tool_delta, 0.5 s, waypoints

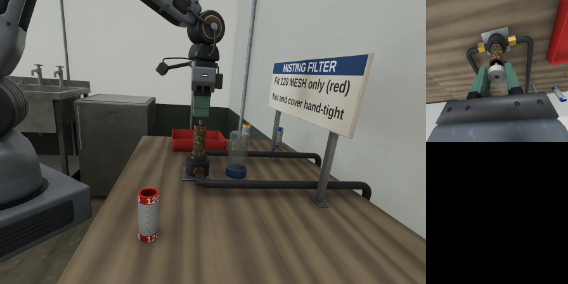R -24 89 590, 0 100 0, -10 0 100, 31. Base. Camera 264, 2 28 96, 100 -8 0

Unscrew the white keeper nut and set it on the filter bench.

R553542494500501608490 B500500500
